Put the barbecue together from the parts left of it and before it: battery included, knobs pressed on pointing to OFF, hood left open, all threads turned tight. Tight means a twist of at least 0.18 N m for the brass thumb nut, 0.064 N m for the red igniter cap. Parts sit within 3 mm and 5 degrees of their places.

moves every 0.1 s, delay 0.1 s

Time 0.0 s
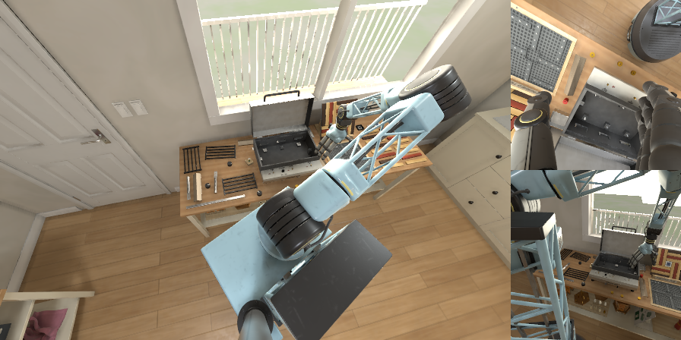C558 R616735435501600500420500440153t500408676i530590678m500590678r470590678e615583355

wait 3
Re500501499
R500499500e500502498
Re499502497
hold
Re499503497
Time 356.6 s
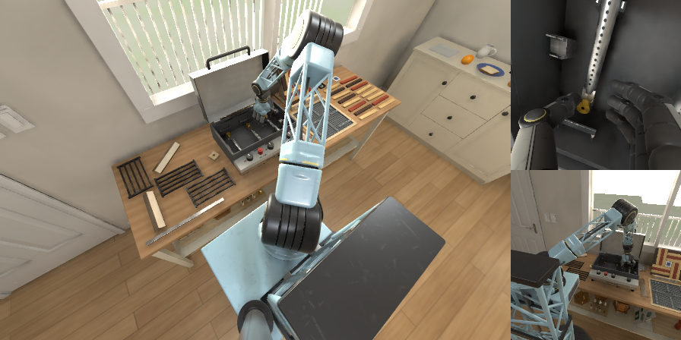C558 R516717478511598518431521430046t500462677i530531678m500531678r470531678e539565393

R509498519t500509498
R497501527t500504499
R485503520t500498500
R481504504t500496501
R489503492
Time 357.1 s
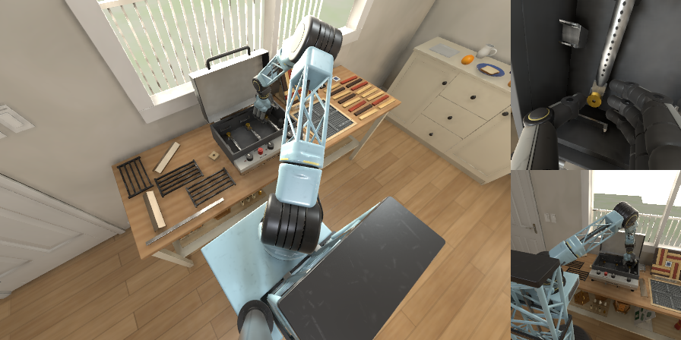C558 R515717487511598517431520430038t500470675i530531678m500531678r470531678e539571396

R500501489e502494497
R507501487
R509501484
R504499483t500506499
R500496482t500508498
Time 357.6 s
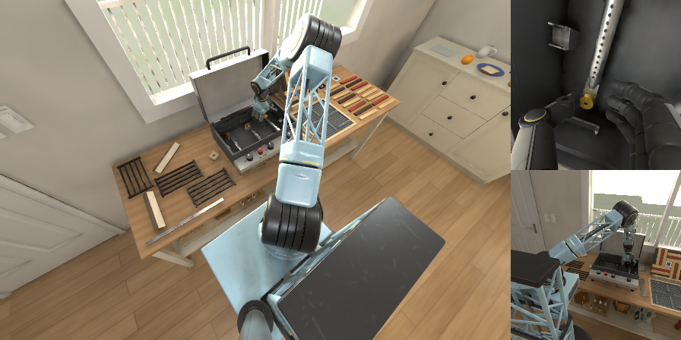C558 R516718481511598518431521430047t500461677i530531678m500531678r470531678e539567394

R503495490t500510498
R511496504t500511498
R509499518t500509498
R497502527t500504499
R485503520t500498500
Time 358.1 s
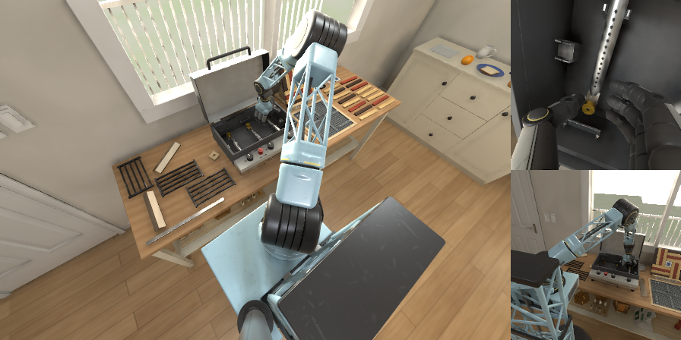C558 R519717483511598518431520430038t500471675i530531678m500531678r470531678e541570395

R480503504t500496501
R488502492
R500501489
R507501488
R509500485t500505499
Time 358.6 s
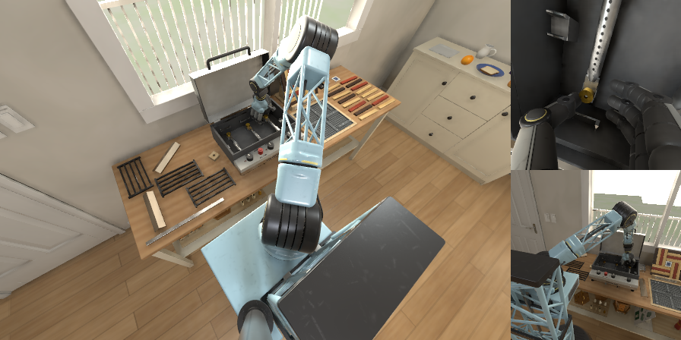C558 R514718484511598518432521430046t500462677i530531678m500531678r470531678e538569395

R505499482t500507499
R501497481t500509498
R503496489t500511498
R510496504t500512498
R514498512t500510498
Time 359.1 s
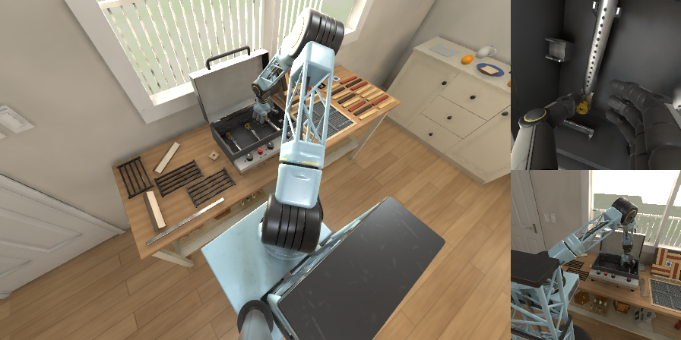C558 R517716479511598518431521430043t500466676i530531678m500531678r470531678e540566393

R510499508t500504499
Rt500498500
Rt500496501
Rt500496501
R498501505t500497501
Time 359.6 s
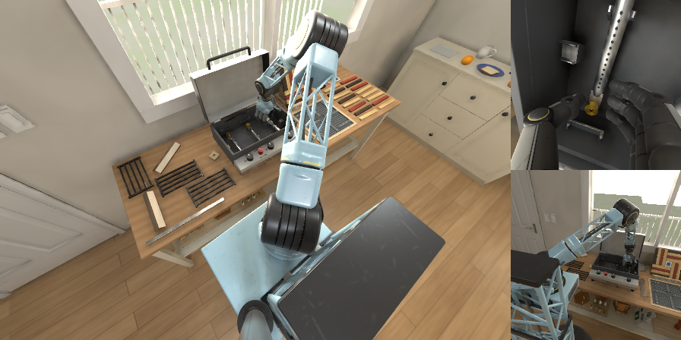C558 R520716481511598518431520430039t500469675i530531678m500531678r470531678e542567393

R494501514
R490502518
R488503513
R488503503
R490502493e497499500
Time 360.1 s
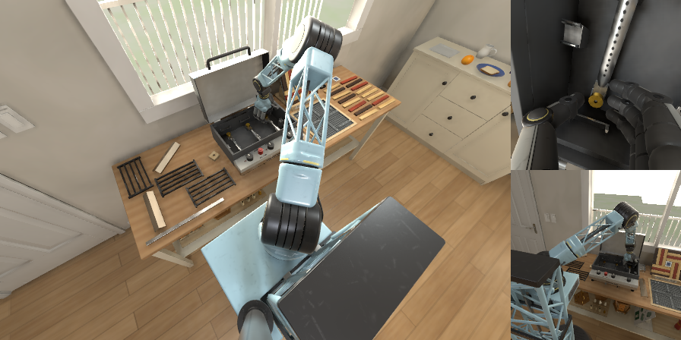C558 R516717487511598517431520430041t500467676i530531678m500531678r470531678e539571396

R493501489e498495497
R495500490
R496500491
Rt500506498
Rt500509498
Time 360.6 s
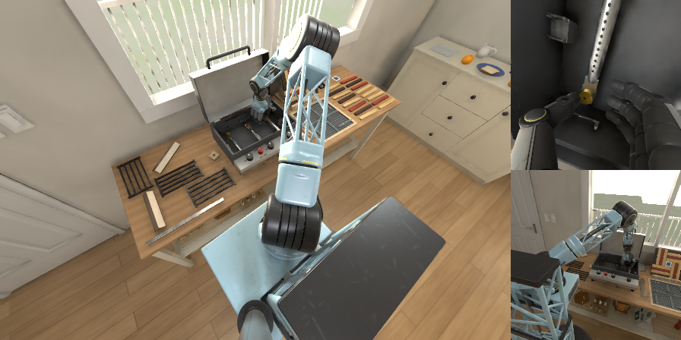C558 R513717484511598518432521430049t500459677i530531678m500531678r470531678e538569395

R501501495t500512497
Rt500513497
R502500494t500514497
Rt500515497
Rt500517496
R501500493t500518496
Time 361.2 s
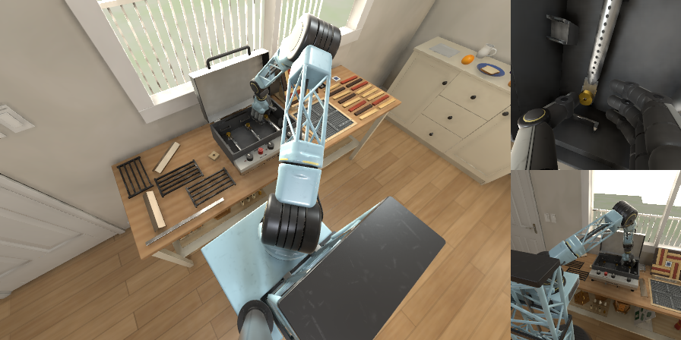C558 R514717484511598518432521430048t500460677i530531678m500531678r470531678e539569395

Rt500519495
R501500492t500520495
Rt500521495
R500500492t500521495
Rt500522494
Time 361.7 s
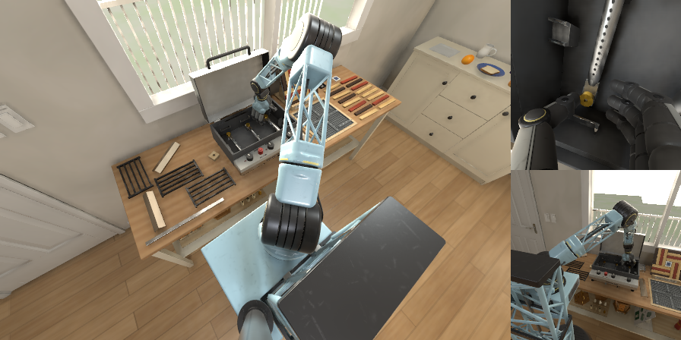C558 R514717483511598518432521430047t500462677i530531678m500531678r470531678e539569394

R499501491t500522494
R499501490t500523493
R499500490t500524493
R499500490t500525493
hold
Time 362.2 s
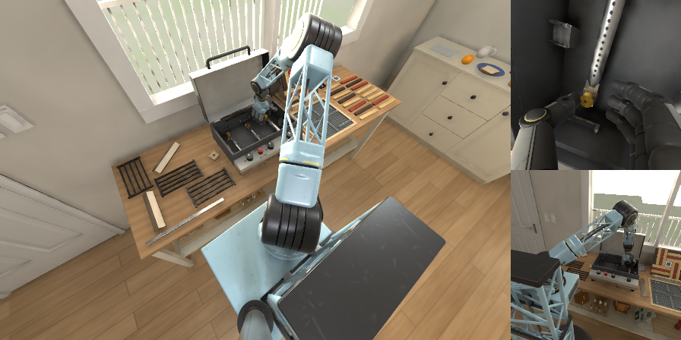C558 R515717483511598518432521430046t500462677i530531678m500531678r470531678e539568394

R498500489t500526492
R500501489t500527492
R504501488
R508500489t500528491
R510499491t500528491
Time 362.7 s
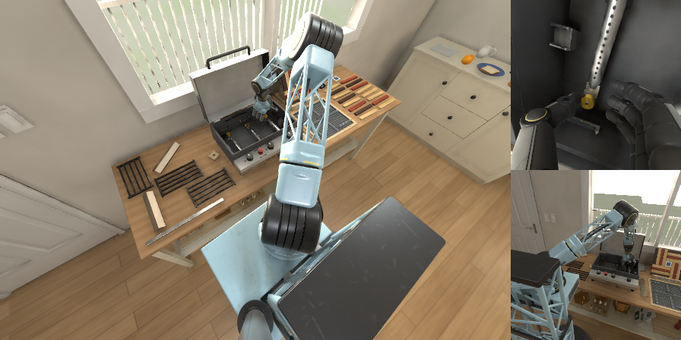C558 R517717482511598518432521430041t500467676i530531678m500531678r470531678e541568394

R506496498t500521492
R503495501t500512495
R502495502t500503498
Rt500496502
Rt500491504
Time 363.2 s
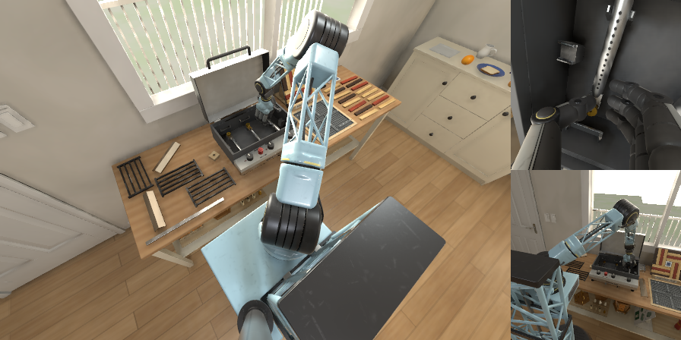C558 R520716481511598518431521430020t500488669i530531678m500531678r470531678e542566393

Rt500485505
Rt500483505
R499500501t500485504
R496501510
R492501518t500496501
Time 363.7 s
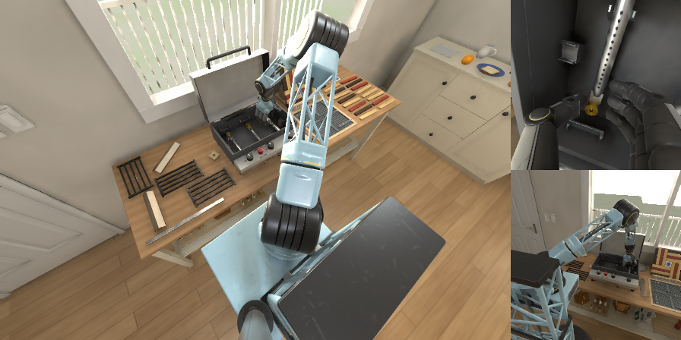C558 R520716482511598518431521430039t500469675i530531678m500531678r470531678e542568394

R489502516
R487503508
R489502498500500500500
R492502491
R495501489
